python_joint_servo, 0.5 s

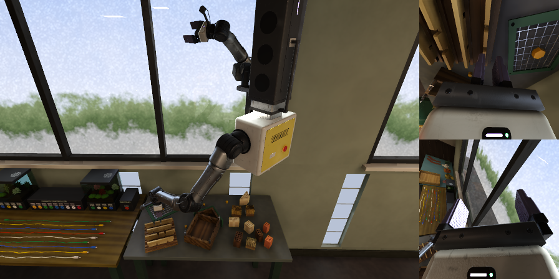R joints 142 -8 -60 60 56 -75 17, 400 175 1212, 90 44 -1, 36 -72 59, 94. L joints 12 29 -7 64 30 -76 55, 442 463 114, 0 0 -100, 88 -48 0, 18. Torso joints 702. Base. Camera -566 891 1189, 67 -59 -44, -66 -75 0
right.servo_j([2.482, -0.135, -1.055, 1.051, 0.986, -1.303, 0.298])
right.gripper.move(0.094)
left.servo_j([0.207, 0.500, -0.124, 1.115, 0.530, -1.325, 0.956])
left.gripper.move(0.018)
torso.move(0.702)
base.move(0.000, 0.000, 0.000)

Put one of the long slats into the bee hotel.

left.servo_j([0.234, 0.480, -0.106, 0.973, 0.525, -1.225, 0.948])
